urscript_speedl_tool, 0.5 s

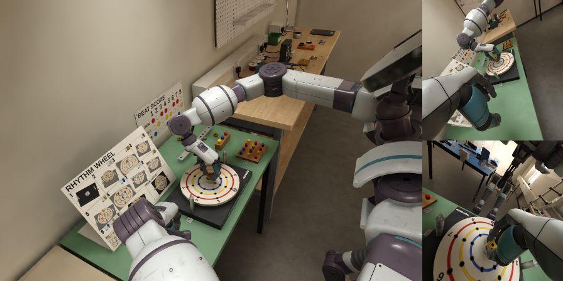R -39 818 869, 1 100 1, 83 0 -56, 16, tips 21 41 153, 35 77 155, 9 78 154. L -145 708 483, -1 100 0, -5 0 -100, 42, tips 22 -27 153, 34 -89 154, 9 -89 154. Base. Camera 923, -2 60 80, 100 4 0

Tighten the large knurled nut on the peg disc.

speedl(in_tool([0.006, 0.002, 0.003, 0.00, 0.01, 1.77]), a=5) # right
rq_move(251) # right
set_thumb([0.000, -0.011, 0.004]) # right
set_index([0.000, 0.002, 0.002]) # right
set_middle([0.000, 0.005, 0.002]) # right
speedl(in_tool([0.000, 0.000, 0.000, 0.00, 0.00, 0.00]), a=5) # left
rq_move(164) # left
set_thumb([0.000, 0.000, 0.000]) # left
set_index([0.000, 0.000, 0.000]) # left
set_middle([0.000, 0.000, 0.000]) # left
set_base([0.000, 0.000, 0.000])
